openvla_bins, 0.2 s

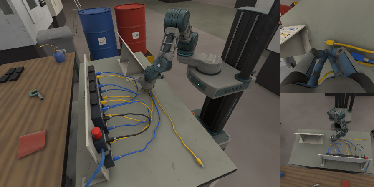R 33 -55 989, -13 21 97, -50 83 -24, 2, tips 0 -7 158, 15 0 161, 0 14 161, -11 0 158. Base. Camera 632, -6 -76 -65

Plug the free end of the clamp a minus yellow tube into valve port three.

128 127 128 128 128 128 0 128 128 128 128 128 128 128 128 128 128 128 128 128 128 128
